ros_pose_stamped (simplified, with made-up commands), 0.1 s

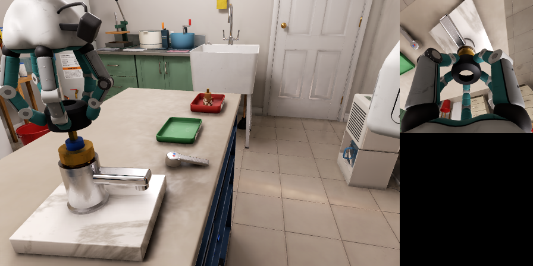R 528 341 201, 0 0 -100, 80 60 0, 52, tips 0 -35 146, 33 -11 146, 20 27 145, -19 27 146, -33 -10 145. Base. Camera 150 504 333, 56 -71 -43, -79 -61 -1
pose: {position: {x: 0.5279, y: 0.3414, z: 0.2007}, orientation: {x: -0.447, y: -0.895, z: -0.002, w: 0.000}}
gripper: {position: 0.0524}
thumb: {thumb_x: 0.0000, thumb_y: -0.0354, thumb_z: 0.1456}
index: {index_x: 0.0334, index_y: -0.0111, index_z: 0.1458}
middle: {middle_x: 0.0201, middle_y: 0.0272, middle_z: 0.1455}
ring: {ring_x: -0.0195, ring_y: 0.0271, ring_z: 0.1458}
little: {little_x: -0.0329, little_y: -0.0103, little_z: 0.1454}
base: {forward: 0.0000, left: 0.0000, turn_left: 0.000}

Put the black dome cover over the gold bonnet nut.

pose: {position: {x: 0.5279, y: 0.3414, z: 0.1965}, orientation: {x: -0.447, y: -0.894, z: -0.001, w: 0.001}}
gripper: {position: 0.0375}
thumb: {thumb_x: 0.0000, thumb_y: -0.0096, thumb_z: 0.1328}
index: {index_x: -0.0016, index_y: -0.0007, index_z: 0.1258}
middle: {middle_x: -0.0010, middle_y: -0.0016, middle_z: 0.1259}
ring: {ring_x: 0.0028, ring_y: -0.0013, ring_z: 0.1249}
little: {little_x: -0.0008, little_y: -0.0012, little_z: 0.1284}
